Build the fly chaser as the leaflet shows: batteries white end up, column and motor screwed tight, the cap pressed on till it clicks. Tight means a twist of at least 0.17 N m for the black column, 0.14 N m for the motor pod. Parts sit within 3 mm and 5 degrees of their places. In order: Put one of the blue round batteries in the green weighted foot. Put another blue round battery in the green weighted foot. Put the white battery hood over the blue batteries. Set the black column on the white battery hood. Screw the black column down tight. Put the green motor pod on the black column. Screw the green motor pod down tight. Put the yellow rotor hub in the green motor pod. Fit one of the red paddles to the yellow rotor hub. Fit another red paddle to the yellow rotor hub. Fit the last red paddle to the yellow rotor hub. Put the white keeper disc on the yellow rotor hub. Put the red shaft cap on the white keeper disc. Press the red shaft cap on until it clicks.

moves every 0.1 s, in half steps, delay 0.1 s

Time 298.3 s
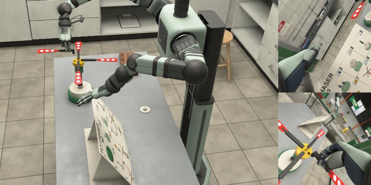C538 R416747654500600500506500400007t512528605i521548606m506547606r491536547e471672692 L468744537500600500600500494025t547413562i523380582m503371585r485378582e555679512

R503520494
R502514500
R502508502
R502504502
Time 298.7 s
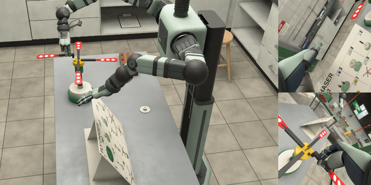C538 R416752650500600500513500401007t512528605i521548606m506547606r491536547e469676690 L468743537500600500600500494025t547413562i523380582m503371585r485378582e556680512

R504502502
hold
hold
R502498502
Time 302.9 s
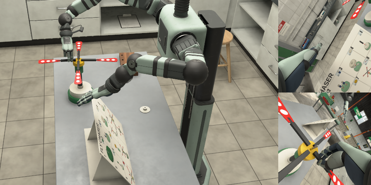C538 R418759649496600497520497402007t513527605i521548606m505547605r491536547e468679689 L468743537500600500600500494025t547413562i523380582m503371585r485378582e555679512

hold
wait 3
R502498500500498502500
R502498500500496502500
R504498500500494500500
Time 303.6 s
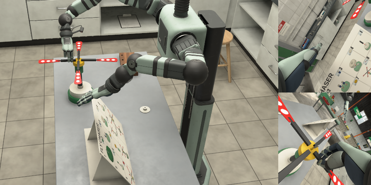C538 R418759649495600497520498402007t513527605i521548606m505547605r491536547e468679689 L468743537500600500600500494025t547413562i523380582m503371585r485378582e555679512

R504500498500490500500
R502500496500486500500
R504498496500484500500
R504498496500484500500
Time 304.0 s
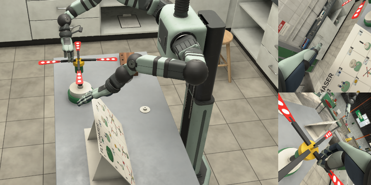C538 R418760648496600496527498404007t513527605i521548606m505547605r491536547e467681689 L468743537500600500600500494025t547413562i523380582m503371585r485378582e555679512

R504498498500486500500
R502500500500492500500
R502498500498496500500
R504500500
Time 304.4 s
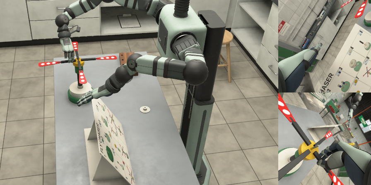C538 R418759647496600496536498407007t513527605i521548606m505547605r491536547e466685689 L468743537500600500600500494025t547413562i523380582m503371585r485378582e555679512

R504500500500498502500
hold
R504498502500500500500
hold
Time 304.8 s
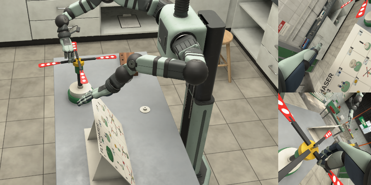C538 R418760647496600496537498407007t513527605i521548606m505547605r491536547e466685689 L468743537500600500600500494025t547413562i523380582m503371585r485378582e555679512

hold
hold
Lt501501501
Lt513512507i499506507m501504504r500504504
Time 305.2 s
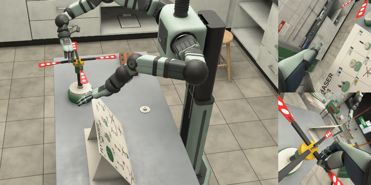C538 R418760647496600496537497407007t513527605i521548606m505547605r491536547e466685689 L468743537500600500600500494025t547413562i523380582m503371585r485378582e555679512

Lt519535522i498516515m501513511r501528517
Lt506560535i498524519m501527517r504570511
Lt473576537i498524516m501529515r506582477
Lt453568523m501526509r506559460
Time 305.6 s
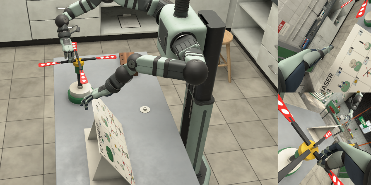C538 R418760647496600496537497407007t513527605i521548606m505547605r491536547e466685689 L468743537500600500600500494047t563452589i521397598m504389599r487426600e555679512

Lt457544508i499510505m501516504
Lt477523498
Li500502501r500501494
Rt501509498i499495499m500495498 L504498504t494498500i500503501m500503500r500500495
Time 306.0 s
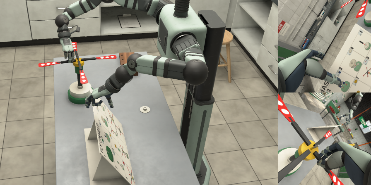C538 R418759647496600496537497407007t513527605i521548606m505547605r491536547e466685689 L468743537500600500600500494081t517508604i520411604m505410605r492466560e555679512

Rt500501500i500499500m500499500 L505498509500502500500t495492501i500506501m500506500
R504498500t500499500i500501500m500501500 L509496513500506500500t496488501i500509501m500509500
L514496523500512500500t499488500i500510500m500511500
R504496502t500500499i500501499m500501499 L519498532500516500500t500490500i500510500m500511500
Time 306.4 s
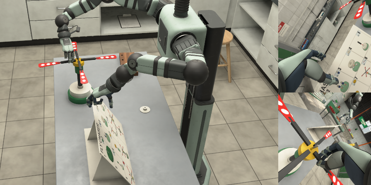C538 R418759647496600496537497407010t513525606i521549606m506548606r491536547e466685689 L469743539500600500600500491070t513500605i520419606m505417605r492466555e556680512

R504492502t500499500i500501500m500501500 L526502543500522500500t500490500i500510500m500511500
R502484502t500496500i500505500m500504500 L531512553500528500500t500494500i500511500m500511500
R504474502t500494500i499508500m500508500r500499503 L537528562500534500500t500494500i500504500m500505500
R504464504t500492499i499510499m500511499r500499504 L540542568500538500500i500504500m500505500
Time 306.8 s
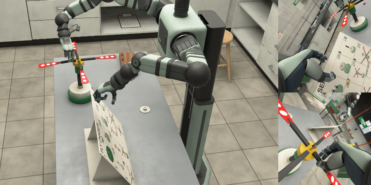C538 R418757647496600496537497407015t513523605i521552606m506550606r491536547e466684689 L474745548500600500597500474046t513490605i520431605m505431605r492466555e558681511

R507456507500504500500t500491499i499511499m500512499r500499504 L543554574500544500500i500501500m500501500
R515454515500508498500i500509500m500509500r500499505 L545562578500548500500t500501500i500501500
R526456528502516498500t500496500 L547564581500550500500t500500499m500501500
R536462543502524498500t500499500r501499504 L547564583500550500500t500495499i500503499m500503499
